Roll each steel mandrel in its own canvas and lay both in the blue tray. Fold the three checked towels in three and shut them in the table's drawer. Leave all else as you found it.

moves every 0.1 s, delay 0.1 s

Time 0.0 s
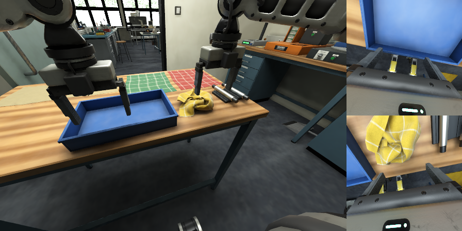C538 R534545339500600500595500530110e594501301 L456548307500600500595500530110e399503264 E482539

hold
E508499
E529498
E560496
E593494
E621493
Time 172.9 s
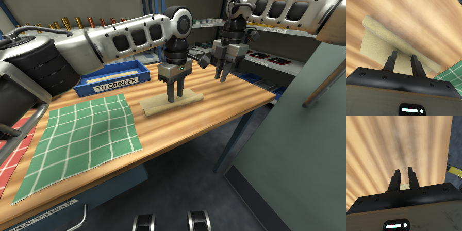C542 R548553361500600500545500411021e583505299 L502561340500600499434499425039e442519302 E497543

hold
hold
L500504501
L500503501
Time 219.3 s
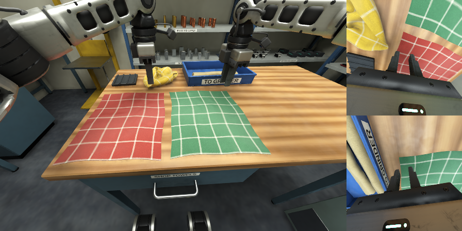C542 R553556357500600500517500401024e589505296 L481551352499600501516501401027e432513300 E497543

R504504498500505500500 L531511503499505499500
R503505498500504500500 L524511503500504500500
R502507499500504500500 L519513502e516502500
R501510499 L515516502500502500500
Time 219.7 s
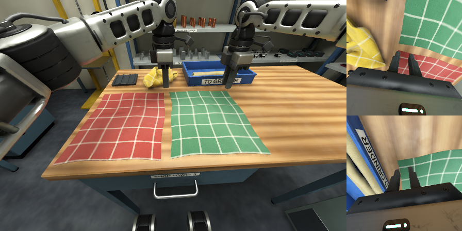C542 R554558356500600500509500400024e591506295 L494556353500600500509500400024e445516302 E497543

R501513499500502500500 L512518502500502499500
R502515499 L510519502500502500500
R501513499500501500500 L508515501
R500509499 L505511501500501500500
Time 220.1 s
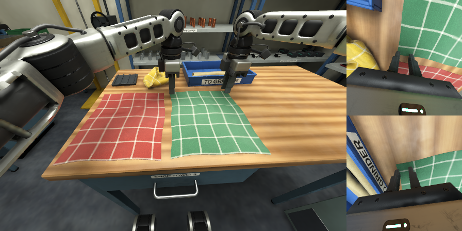C542 R555565356500600500506500400024e593508295 L499564354500600500506500400024e450519302 E497543

R500504500500501500500 L502505501
L501501500
hold
L500500500
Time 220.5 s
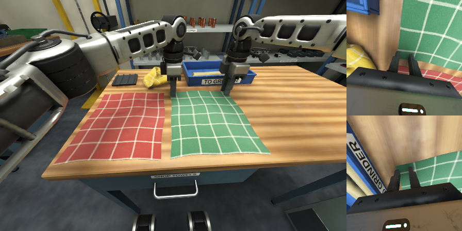C542 R555566356500600500506500400024e593509295 L500566354500600500506500400024e451520302 E497543

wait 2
R500501500 L500501500
R500503499 L500502499
R500504499 L500503499
R501504499 L500503499
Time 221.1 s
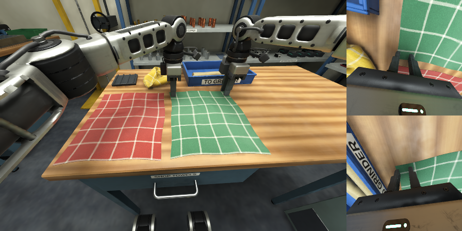C542 R555566356500600500506500400024e593509295 L500566354500600500506500400024e451520302 E497543

R500504499 L501503499
R500505499
L501503499500500500500
R501505498
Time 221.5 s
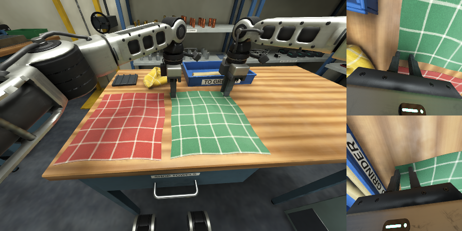C542 R555567356500600501506501400023e594509295 L500567353500600500506500400024e450521302 E497543

R501505498499500500497 L501504499500500500497
R501505497 L501503498
R500505497499500500494 L500503497499500500493
R500504497 L500503497
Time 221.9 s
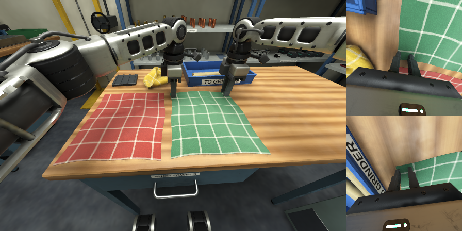C542 R555567355500600501506501400020e594509295 L501567353500600501506501400020e450521303 E497543

R501504497499500500496 L500503498500500500496
R501504497 L500503498
R501504497500500500497 L500503498499500500497
R500504497 L500503497
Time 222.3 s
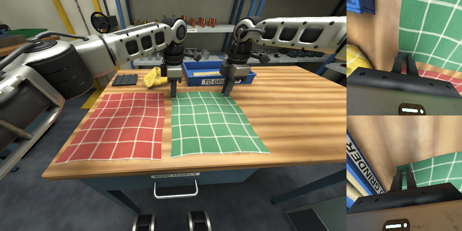C542 R555566354500600500506500400012e595509294 L501567352500600501506501400013e448521303 E497543

R500503497499500500497 L500503497500500500497
R501504496 L500504497
R501504497499500500495 L500503498499500501495
hold
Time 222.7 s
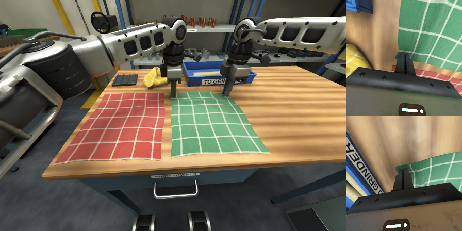C542 R555566353500600501506501400003e596509293 L501567351501600501506501400003e447521303 E497543

L500504499
L500504499500500500500
hold
hold
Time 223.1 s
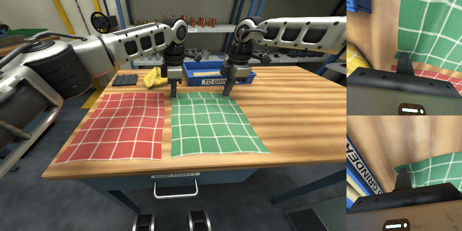C542 R555566353500600501506501400000e596509293 L501567351500600501506501400000e448521303 E497543

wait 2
R500501499 L500501500499500500500
R500498499 L500498500
R500496499 L500495500499500500500
R500494500500500500515 L500493499499500500515
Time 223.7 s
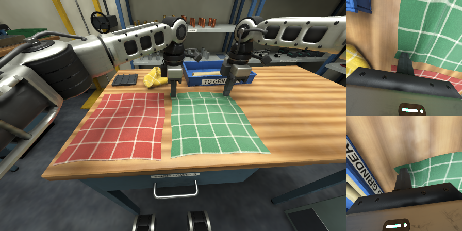C542 R555566353500600500506500400000e596509293 L501566350500600500506500400000e448521302 E497543

R500494500 L501494499
R500496500500500500516 L501497499500500500525
R500497499 L500497499
R500497499500500500515 L500497500500500500515
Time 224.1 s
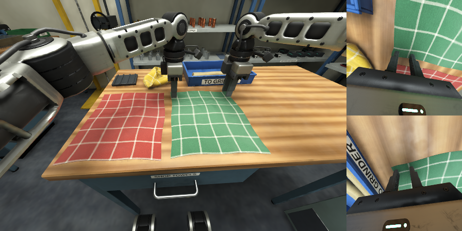C542 R555564353500600500506500400031e596508293 L501564350500600499506499400031e448519302 E497543

R500497499 L501497500
L501498499
R500499500
hold
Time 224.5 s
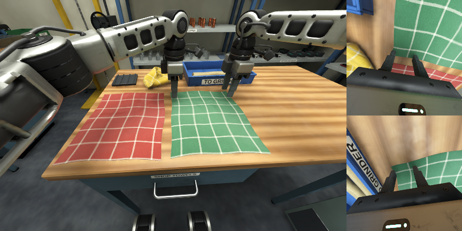C542 R555563352500600500506500400046e596508293 L501563350500600499506499400046e448519302 E497543

hold
L500500500
hold
R500502499 L500502500
R500504499 L501504501
R501506499 L501506501
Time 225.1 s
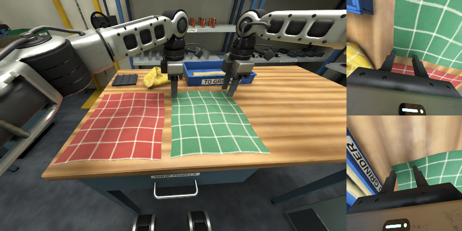C542 R555563352500600500506500400046e596508293 L501563350500600499506499400046e448519302 E497543

R501506499 L501505501
R500505499 L500505501
R500505500 L500505500
L500504500
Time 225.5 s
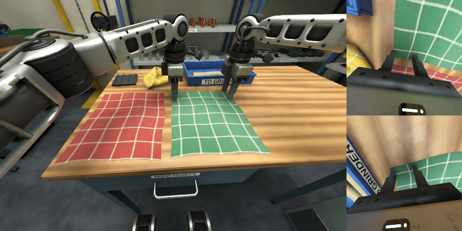C542 R555565352500600500506500400046e596509293 L501565350500600499506499400046e449520302 E497543

hold
hold
hold
R500501500
R500502500 L500502500
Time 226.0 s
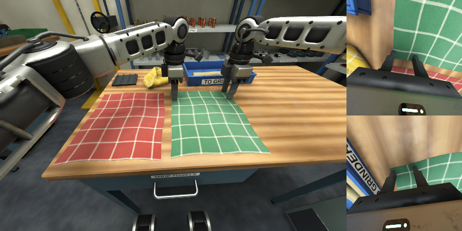C542 R555566352500600500506500400046e597509293 L501566350500600499506499400046e449521302 E497543

R500504499 L500504500
R500504499 L500505500
R500504500 L500505500
R500505500
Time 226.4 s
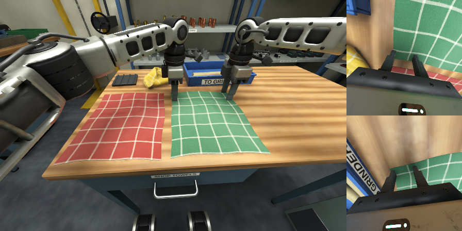C542 R555567352500600500506500400045e597509293 L501567350500600500506500400046e448521303 E497543

R500505499499500500497 L500505500499500500497
L500504499499500500497
R500504498499500500496 L500504498500500500495
R500504497 L500504497
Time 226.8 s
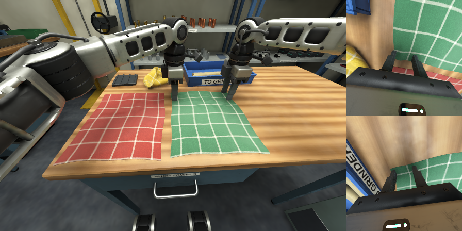C542 R555566352500600500505500400039e597509293 L501567350500600500506500400038e448521303 E497543

R500504497499500500496 L500504497499500500497
R501504497 L501503497
R501503497499499500496 L500503498499500501496
R501503497 L500503498
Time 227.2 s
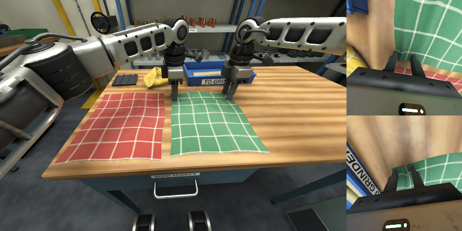C542 R555566351500600500506500400031e598509292 L501567349500600499506499400031e447521303 E497543

R501504497500500500496 L500503498500500500496
R500503497 L500503497
R500503497499500500496 L500503497499500500496
R501504497 L500503497
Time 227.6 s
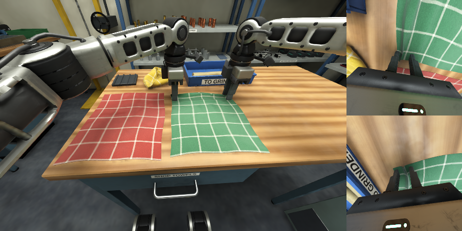C542 R555566350500600500506500400023e598509292 L501567348500600500506500400023e447521303 E497543

R501504497499500500497 L500503498500500500496
R501504497 L500503497
R500504497499500500496 L500503498499500500496
R500504497 L501503498
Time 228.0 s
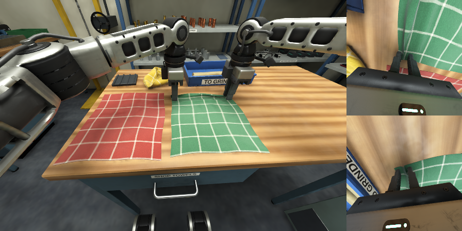C542 R556566349500600500506500400016e599509291 L502567347500600500506500400016e446521303 E497543

R501504497499500500496 L501503497499500500496
R501504497
R501504497499500500497 L500504497500500500497
R501504497
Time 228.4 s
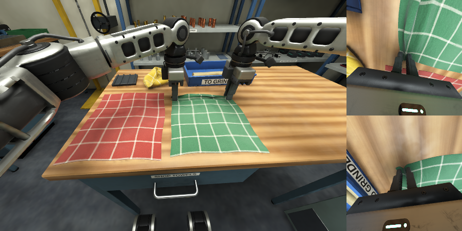C542 R556566348500600500506500400010e600509291 L502567346500600500506500400008e445522303 E497543

R501504497499500500497 L500503498499500501497
R501504497 L500503497
R501504497500500500495
L499503498500500500500
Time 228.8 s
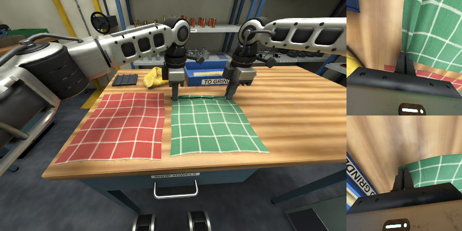C542 R556566347500600500506500400002e600509290 L502567345500600499506499400003e445521303 E497543

R501504499499500499500
R501504499
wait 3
L500504500
R501505499
L499503500
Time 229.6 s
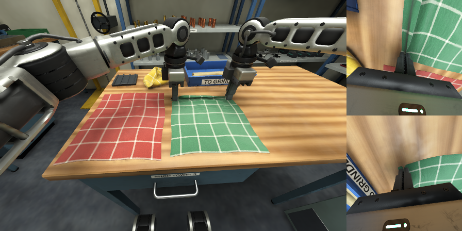C542 R556566347500600500506500400002e600509290 L502567345500600500506500400003e444522303 E497543

hold
hold
R501504499
hold
hold
L500504500
R501505499
L499503500
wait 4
R501504500 L500504500
hold
hold
R501505499 L499503500
hold
hold
hold
R501504500 L500504500
hold
hold
hold
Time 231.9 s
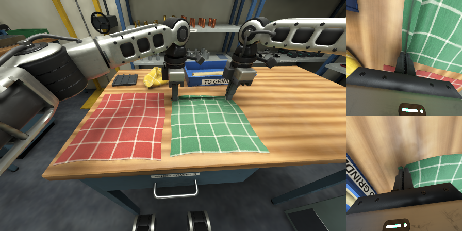C542 R556566347500600500506500400002e600509290 L502567345500600500506500400003e445522303 E497543

hold
R501505499
L499503500
hold
R501504500
L500504500
hold
hold
R501505499
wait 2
R501504500
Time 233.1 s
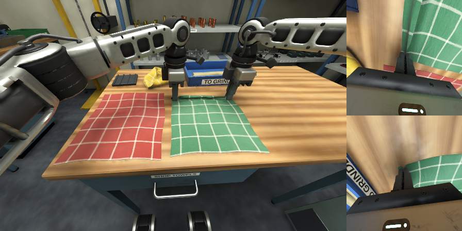C542 R556566347500600500506500400002e600509290 L502567345500600500506500400003e445522303 E497543

L499503500
hold
hold
L500504500
hold
R501505500
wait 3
R501502499500500500500 L499500499500500500500
R501498498501500500500 L499497498501500500500
R501493497503500500500 L499492498503500500500
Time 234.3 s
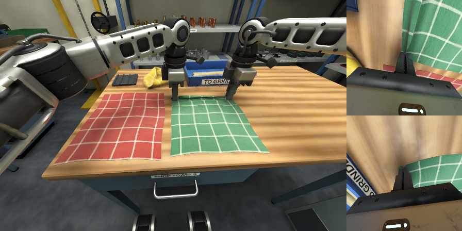C542 R556566346500600500506500400002e600509290 L502566344500600500506500400003e444521303 E497543

R500488496504499500500 L500487497505500500500
R500486495506499500500 L500486495506500501500
R501487494507500500500 L500487493507500501500
R501487492509500501500 L500487491508500500500
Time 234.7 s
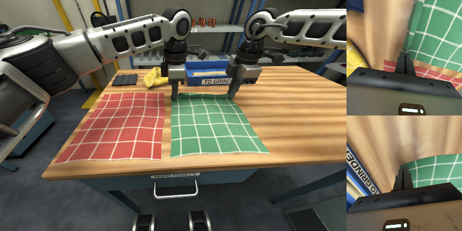C542 R556561344500600508506508400002e603508287 L502561343499600508506508400003e442519302 E497543

R500488491510500501500 L500488490509500500500
R500490490510500501500 L500490489510500501500
R501493489510500501500 L501493488511500501500
R501495488511500501500 L501495487511500501500
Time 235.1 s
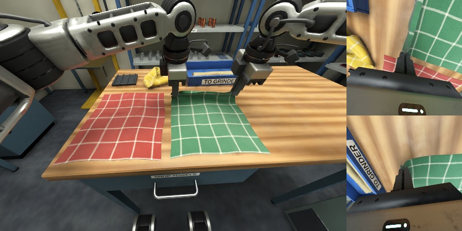C542 R556557340498598522506522403002e609507280 L502556338499598522506522403003e437515301 E497543

R501497487512500500500 L500496486511500501500
R501500486512500500500 L500499486512500501500
R501503486511500501500 L501504485512500501500e493493497
R501506487511500501500 L501507486511500500500
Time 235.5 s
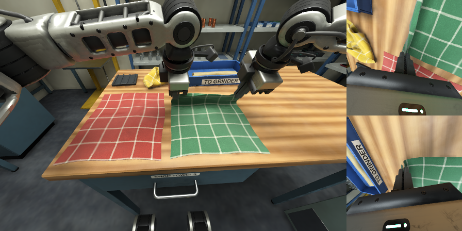C542 R556556334498592539506539408002e616509273 L502555332498592539505539408003e433513300 E497543

R501508487510500500500 L500508486510500500500
R500510488509500500500 L500510487508500501500
R500512489508500501500 L500511489507500501500
R501512492506500501500 L501511491506500501500
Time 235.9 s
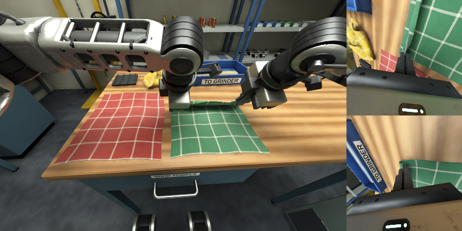C542 R556559329497585552505552415002e621513266 L502559327497586552505552415003e432512300 E497543

R501509494504500500500 L501509493505500500500
R500505497503500500500 L500505496
hold
hold
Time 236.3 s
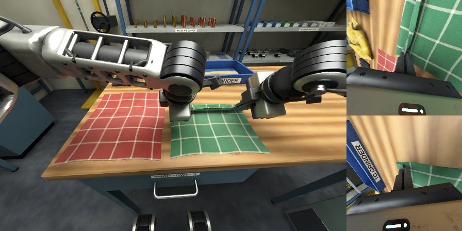C542 R557563327496582557505557418002e623517263 L502562324497582557505557418003e433513300 E497543

hold
R500499502500500500510 L500499503500500500507
R500497504500500500526e497494502 L500498505500500500525
R500496507 L500497507
R500495508500500500512 L499495508500500500512
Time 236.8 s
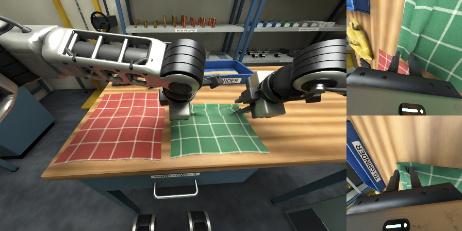C542 R556562328496582557505557418028e623516263 L502562325497583556505556418028e432513300 E497543

R499495507 L499494507
R499495505500500500503 L500495505500500500503
R500495499498500499500 L500496499498500500500
R501496493495500499500 L501496493495500500500
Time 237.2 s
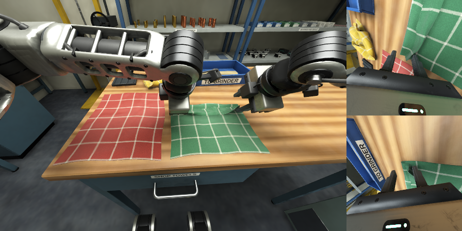C542 R556560331496582557505557418043e622514265 L502560328497583556505556418043e432512300 E497543

R501497487491500500500 L501496487491500500500
R501497482488500500500 L501497482488500500503
R501498479487500499500 L501499479487500499500
R501499477486500499503 L501500477487500499500
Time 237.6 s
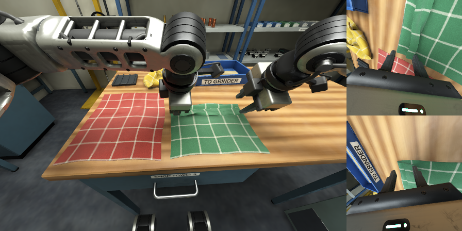C542 R557558325497589546505547412043e621513265 L502558323497589546505546411046e432512300 E497543

R502501474486500499500 L501501474486500499500
R501502471486500499500 L501502471486500499500
R501503468485500499500 L500503467485500499500
R501504465484500499500e500496497 L500504464484500500500e500504501
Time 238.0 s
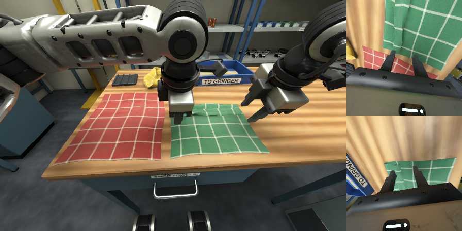C542 R557559314498596527506527404046e621512265 L503558312499596527506527404046e432513300 E497543

R500504465485500499500 L500504465485500500500
R500504468487500499500 L500503468487500499500
R500503476490500499500 L499503475490500499500
R500502484493500499500 L499502483493500500500
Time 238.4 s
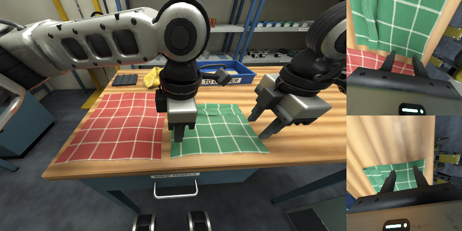C542 R557560300500600506506506400046e621511263 L503560297500600506506506400046e432516301 E497543

R500501492496500500500 L500501492
L500501498499500500500
hold
R500500500 L500500500
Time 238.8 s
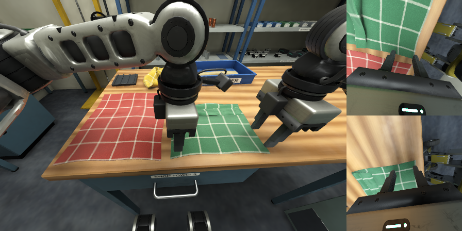C542 R557561295500600499506499400046e622511263 L503560292500600500506500400046e432517301 E497543

B499500500
B494500500
B484500500
B472500500
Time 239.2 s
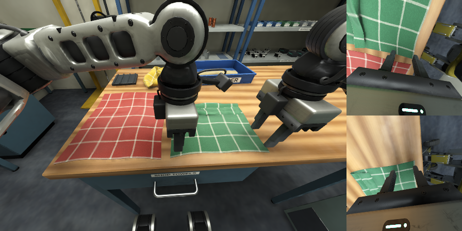C542 R557561295500600499506499400046e622511264 L503560292500600499506499400046e432517301 E497543

B461500500
B452500500
B444500499
B438500499
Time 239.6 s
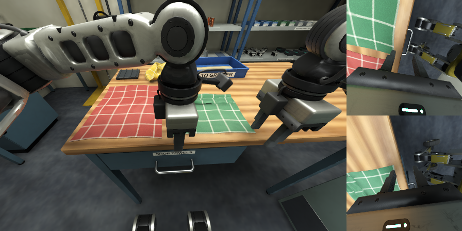C542 R557561295500600499506499400046e622511263 L503560292500600499506499400046e432517301 E497543

B435500499
B434500500
B435500500
B437500499
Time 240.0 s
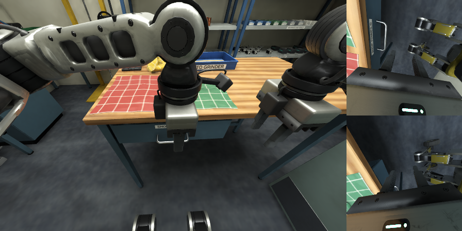C542 R557561295500600499506499400046e621511267 L503560292500600500506500400046e432517304 E497543

B442500499
B449500500
B457500500
B467500500
